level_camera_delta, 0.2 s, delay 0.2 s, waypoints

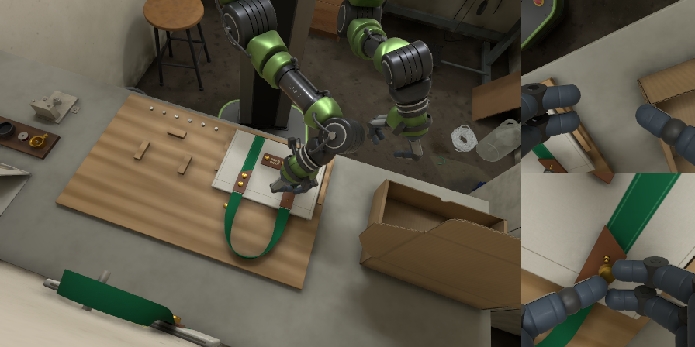R 131 742 340, 0 100 0, 96 -1 29, 0, tips 0 -9 129, 12 12 131, -12 4 128. L 362 660 424, 0 100 0, 67 0 -74, 41, tips 0 30 130, 12 -28 131, -12 -28 131. Base. Camera 800, 6 89 46, 100 -7 0

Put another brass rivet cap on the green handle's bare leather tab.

R500506500500500500500t500503498i500491494m500500500 L500500499500499500501t500501500i500500500m500500500 B500500500
